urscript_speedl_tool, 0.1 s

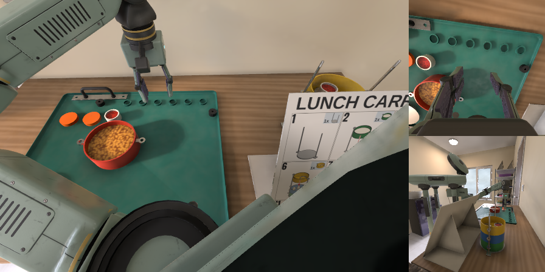R -132 329 384, 0 100 0, 99 0 15, 56. Base. Head -33 55. Camera 437, 0 82 57, 100 0 0

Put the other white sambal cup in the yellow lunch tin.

speedl(in_tool([0.011, -0.238, 0.041, -0.03, -0.02, 0.07]), a=5)
rq_move(136)
set_base([0.000, 0.000, 0.00])
set_head([0.00, 0.00])
